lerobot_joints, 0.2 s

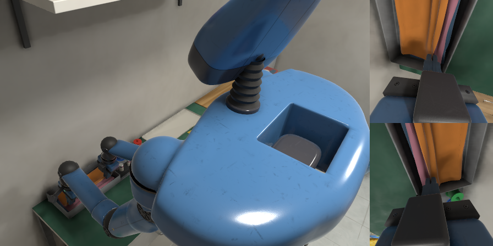R joints -19 33 59 -4 -81 -71, 640 -35 50, 20 0 -98, 98 1 20, 2. L joints -6 27 69 -1 -84 -85, 639 166 50, 20 0 -98, -98 0 -20, 3. Torso joints 676. Base. Camera -191 540 1113, 46 -65 -60, -79 -62 7
{"right_j1.pos": -19.5, "right_j2.pos": 32.6, "right_j3.pos": 59.5, "right_j4.pos": -4.2, "right_j5.pos": -81.0, "right_j6.pos": -70.6, "right_grip.pos": 2, "left_j1.pos": -5.6, "left_j2.pos": 26.8, "left_j3.pos": 69.3, "left_j4.pos": -1.2, "left_j5.pos": -84.4, "left_j6.pos": -84.5, "left_grip.pos": 3, "t1.pos": 676.0, "forward.pos": 0.0, "left.pos": 0.0, "turn_left.pos": 0.0}

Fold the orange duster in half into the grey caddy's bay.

{"right_j1.pos": -19.4, "right_j2.pos": 33.1, "right_j3.pos": 58.0, "right_j4.pos": -3.4, "right_j5.pos": -82.1, "right_j6.pos": -70.8, "right_grip.pos": 0, "left_j1.pos": -5.5, "left_j2.pos": 27.3, "left_j3.pos": 67.8, "left_j4.pos": -0.8, "left_j5.pos": -85.7, "left_j6.pos": -84.6, "left_grip.pos": 6, "t1.pos": 676.0, "forward.pos": 0.0, "left.pos": 0.2, "turn_left.pos": 0.0}
